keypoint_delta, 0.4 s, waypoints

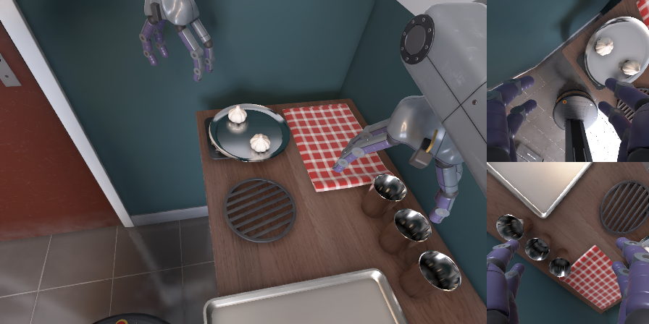R 286 405 293, 0 100 0, -83 0 56, 151, tips 22 -87 176, 22 87 176, -22 87 176, -22 -87 176. L -134 407 634, 3 100 0, 88 -3 -47, 114, tips 22 69 176, 22 -64 176, -22 -64 176, -22 64 176. Camera 1478, 5 78 62, 100 -6 0

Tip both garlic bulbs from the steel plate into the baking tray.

R500500500 L513518486487497526529503475t500486500i500518500m500518500r500481500
